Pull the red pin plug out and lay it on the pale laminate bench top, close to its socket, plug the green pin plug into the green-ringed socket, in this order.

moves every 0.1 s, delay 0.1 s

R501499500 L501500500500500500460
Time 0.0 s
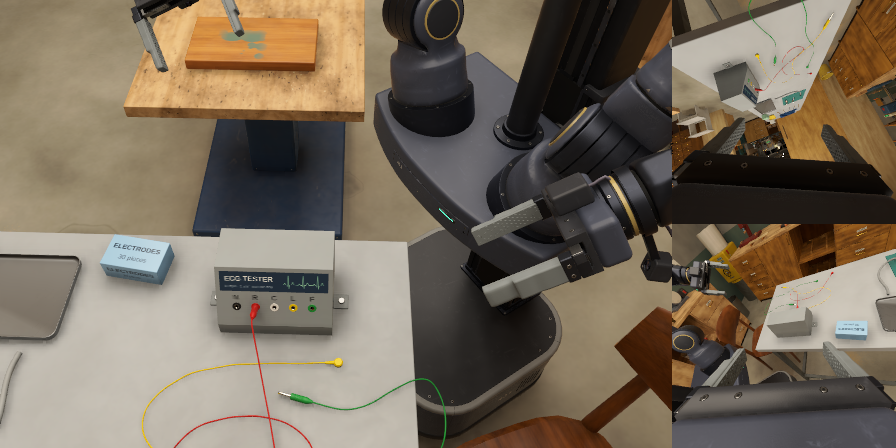C552 R457626421537552423408534480110e506570488 L541627333415550488488458410110e635572400

L499500500499501500460
L495502501498503500460
L491504501496506500500
L487506500494509500500
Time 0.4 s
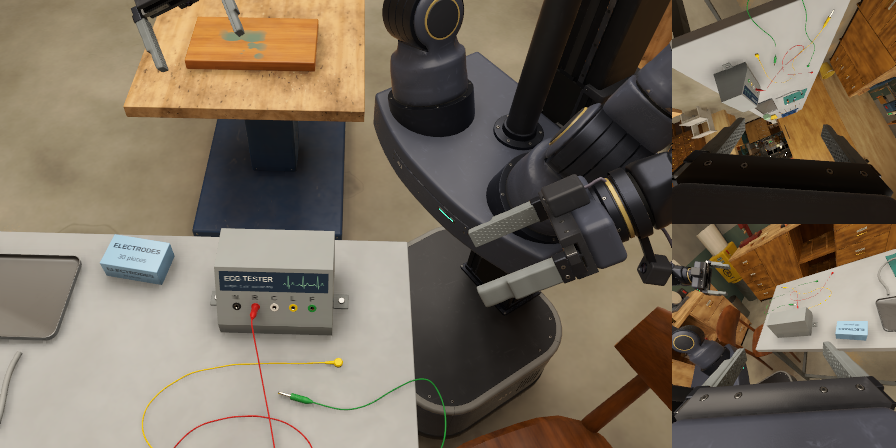C552 R457625421537552423408534480110e506570488 L539628333414550489485456411104e635572398

L483507500493511499460
L479509501492513499460
L476510501490515499463
L476511500490516499500
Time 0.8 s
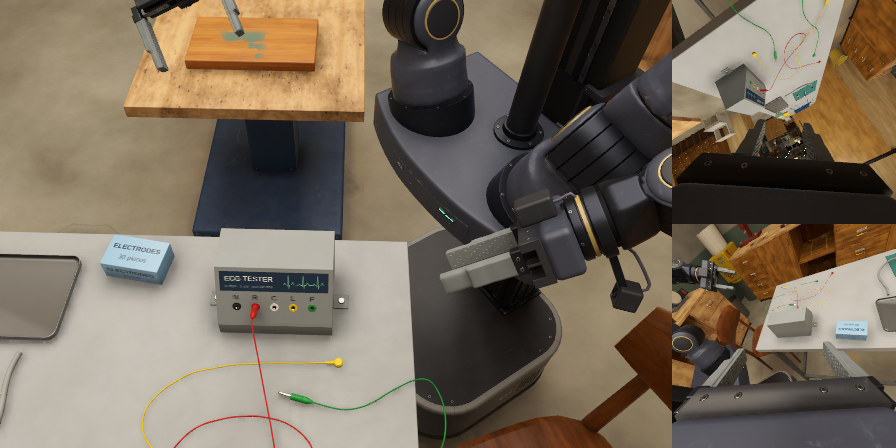C552 R457625421537552423408534480110e506570488 L531631333414551498470447420046e632570388

L476511500490516499500
L475511501489517499500
L476511501489516499500
L476511501490516499500
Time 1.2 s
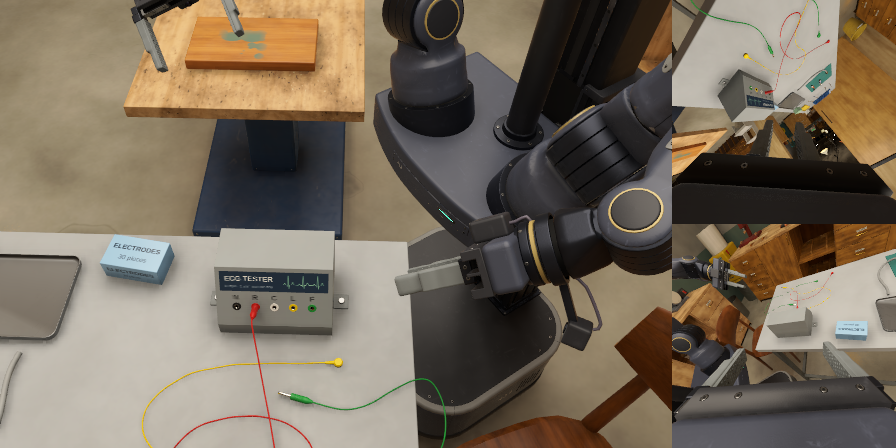C552 R457625421537552423408534480110e506570488 L520636333416553511452437439031e621567375

L476511501490516500500
L476511501490516500500
L476512501490516499500
L477511500490516499500
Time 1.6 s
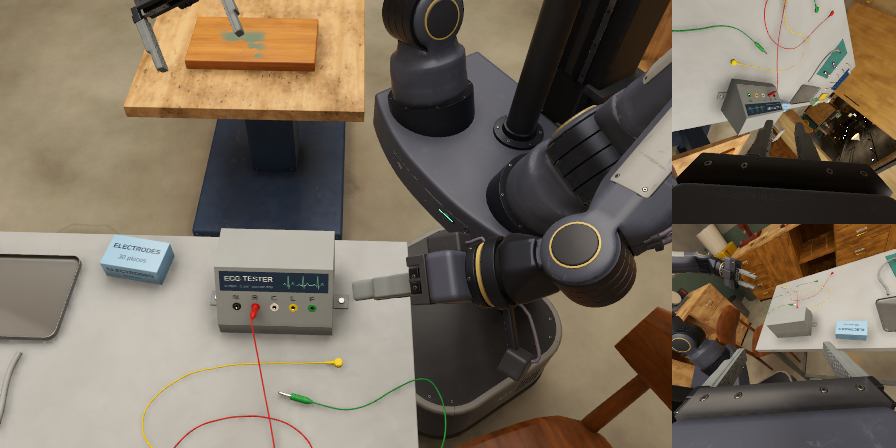C552 R457625421537552423408534480110e506570488 L510641333420556522440430461031e608566365

L477511500489516499500
L477511500489516499500
L476512500490516499500
L476512500490516499500
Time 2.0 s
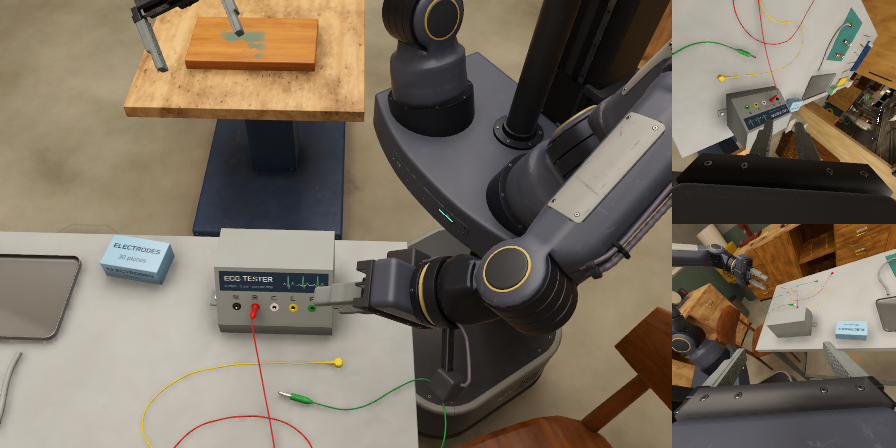C552 R457625421537552423408534480110e506570488 L500646333428562531432427487031e596568358

L477512500490516499500
L477512501490516500500
L478516503490515500500
L480519507490514499500
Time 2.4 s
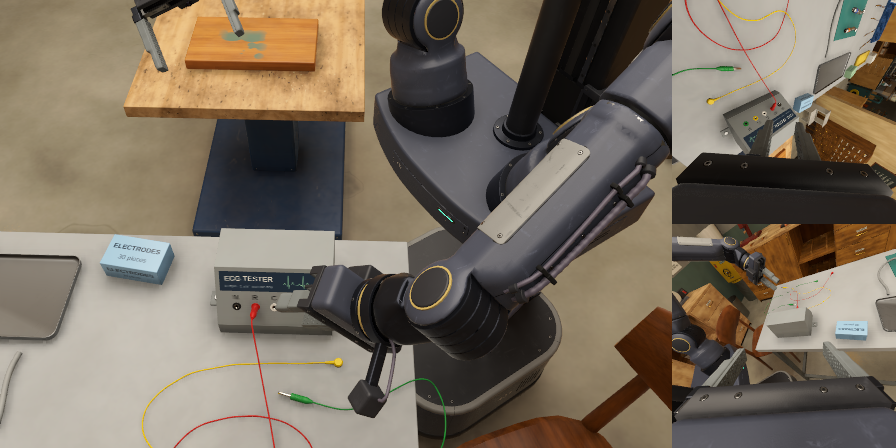C552 R457625421537552423408534480110e506570489 L490652333436567538432428513031e583571352

L483522511491513499500
L485523514492511499500
L489522514494509500500
L492519513496507500500
